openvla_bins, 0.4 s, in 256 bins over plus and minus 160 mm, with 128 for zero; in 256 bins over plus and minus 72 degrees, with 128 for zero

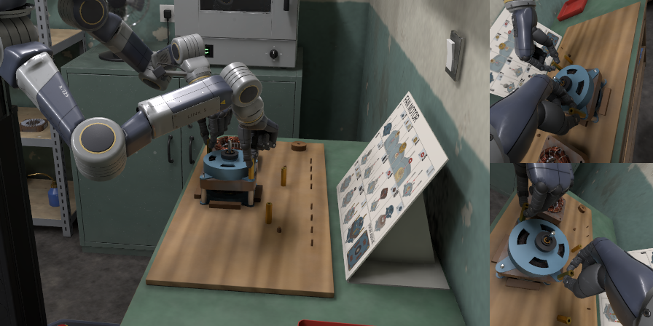R 14 -5 1328, -2 92 38, 37 -34 86, 0, tips 15 37 123, 16 59 124, 7 45 63, -10 42 56, -22 41 52. L -86 -52 1437, -2 92 40, -62 -33 72, 0, tips 14 -35 124, 17 -57 125, 7 -44 64, -10 -41 57, -21 -41 52. Base. Camera 643, 2 -92 -39

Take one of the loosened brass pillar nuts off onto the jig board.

128 128 128 130 50 95 0 128 128 128 128 128 128 128 128 128 128 129 127 127 129 127 128 128 128 129 51 95 0 128 128 128 128 128 128 128 127 127 128 127 127 128 127 127 128 128 128
